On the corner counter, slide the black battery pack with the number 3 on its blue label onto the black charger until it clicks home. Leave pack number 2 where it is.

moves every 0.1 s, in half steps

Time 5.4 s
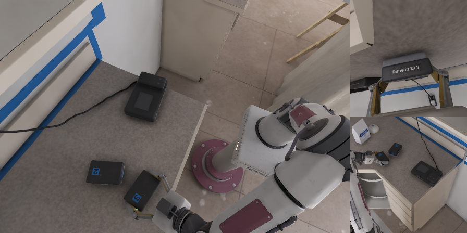C564 R484666255431557545445500416111

R500500500500500500490
R500500500500500500490
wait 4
R501478503
R499452511500498500500
R498422532500496500500
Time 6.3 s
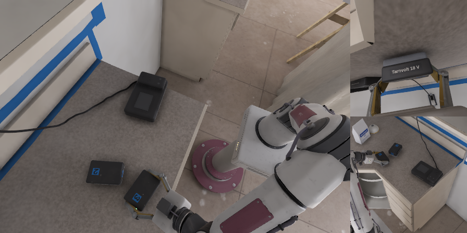C564 R484664255431557545445500416111

R495404557500492500500
R494408588500490500500
R492422609500488500500
R492440625500488500500
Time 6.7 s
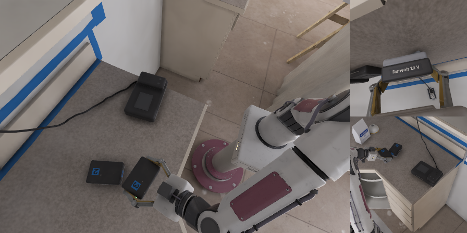C564 R483651266429557541450500414111

R490456633500488500500
R490468637500486500500
R489476639500486500500
R491482640500486500500
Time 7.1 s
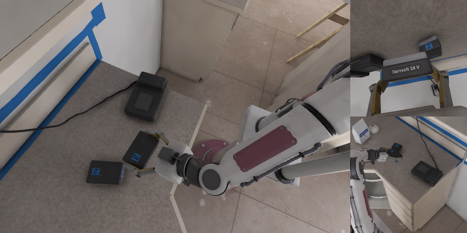C564 R482645287426557535456499410111

R491486640503486499500
R491490640503486499500
R491494640503484499500
R490496642500486500500
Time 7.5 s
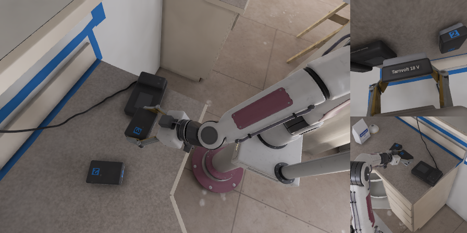C564 R480644308424557530464500407111

R491498640500486500500
R492500633500488500500
R493500623500490500500
R495502604500492500500
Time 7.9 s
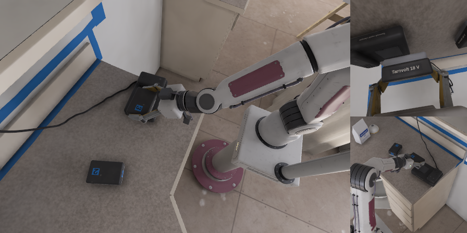C564 R479644329421557523471500404111

R496500582
R498502555503496499500
R498500532
hold
